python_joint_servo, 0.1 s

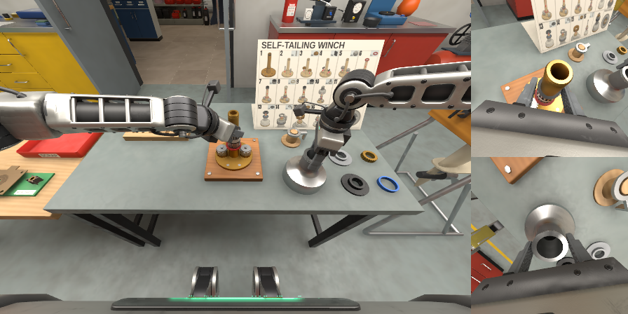R joints 109 51 -121 110 -84 71 -16, 418 -233 110, 0 0 -100, 94 -34 0, 64. L joints 85 36 -98 113 -137 47 56, 499 7 146, 57 -48 -67, -65 -76 0, 47. Torso joints 382. Base. Head 0 50. Camera 117 0 470, 64 0 -77, 0 -100 0
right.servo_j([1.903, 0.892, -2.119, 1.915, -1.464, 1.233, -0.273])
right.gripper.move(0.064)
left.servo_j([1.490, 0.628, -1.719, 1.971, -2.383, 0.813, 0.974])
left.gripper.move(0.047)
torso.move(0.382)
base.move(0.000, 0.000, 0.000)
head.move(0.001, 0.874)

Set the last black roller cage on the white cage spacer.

right.servo_j([1.904, 0.893, -2.119, 1.917, -1.464, 1.234, -0.272])
right.gripper.move(0.024)
left.servo_j([1.487, 0.628, -1.720, 1.970, -2.386, 0.812, 0.975])
left.gripper.move(0.058)
